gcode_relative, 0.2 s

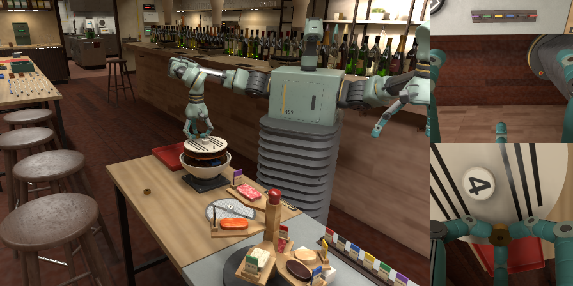R 347 -354 955, 0 0 -100, 24 -97 0, 22, tips 0 -20 131, 16 9 132, -16 8 131. L 527 363 1141, 0 0 -100, 0 -100 0, 142, tips 0 82 147, 71 -41 147, -71 -41 147. Base. Camera 1375 260 1411, -82 -43 -37, -46 89 0

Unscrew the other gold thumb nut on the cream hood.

T1 G91 G1 X0.5 Y0.9 Z0.1 A0.0 B0.0 C25.7 S7.1
T1 M100 (thumb) 0.0 1.2 -1.3
T1 M100 (index) 1.2 -0.8 0.1
